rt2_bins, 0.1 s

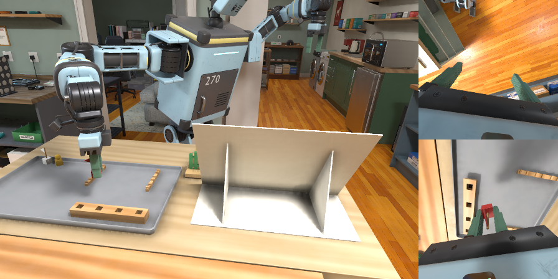R 263 -694 967, 0 -1 -100, -85 53 0, 22. L 347 430 1230, 0 0 -100, 0 100 0, 110. Base. Camera 918 -953 1339, -62 68 -40, 73 68 1

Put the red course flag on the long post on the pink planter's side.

0 136 148 136 128 127 122 254 128 128 128 128 128 128 0 128 128 128
